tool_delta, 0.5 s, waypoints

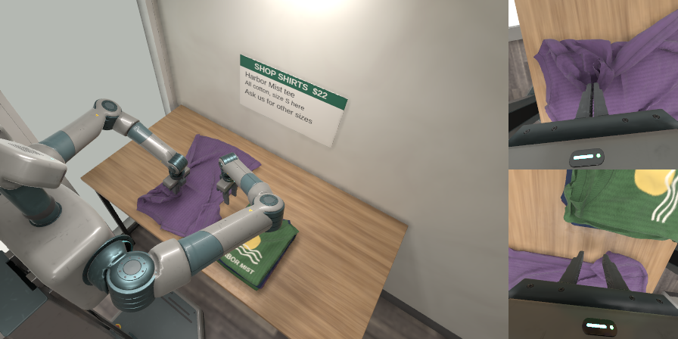R -68 1188 779, -1 100 0, -57 0 -82, 46. L -342 1233 845, -20 97 13, 58 1 82, 4. Base. Camera 1319, 3 78 63, 100 -4 0

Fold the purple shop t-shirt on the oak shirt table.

R500500500 L496499503500500500496 B500500500
